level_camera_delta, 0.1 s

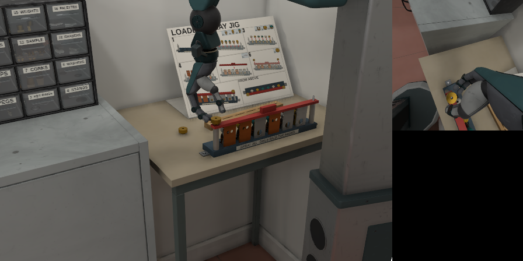R 37 429 1038, 49 80 -35, -65 60 46, 39, tips 15 20 125, 23 73 125, 6 73 126. Base. Camera 551, -1 42 91, 100 2 0

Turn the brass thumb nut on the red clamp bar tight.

R499500497500442500499t500499500m500500500 B500500500
